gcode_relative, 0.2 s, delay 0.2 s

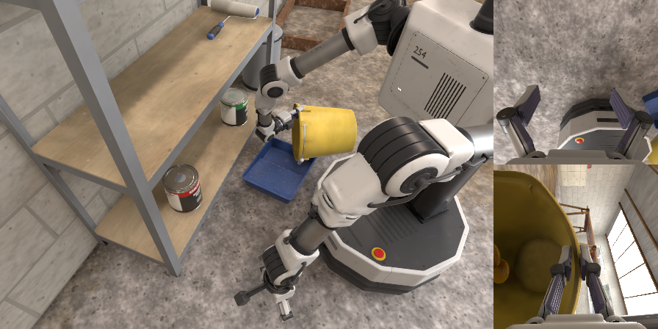R 113 -527 352, -96 -28 5, 6 -1 100, 11. L 604 189 435, 0 0 -100, 0 -100 0, 96. Camera 771 394 1261, -25 -60 -76, -92 39 0

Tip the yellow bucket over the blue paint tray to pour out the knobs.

T1 G91 G1 X33.2 Y-18.1 Z0.8 A0.1 B0.3 C0.1 S0.0
T2 G91 G1 X-0.2 Y0.3 Z0.1
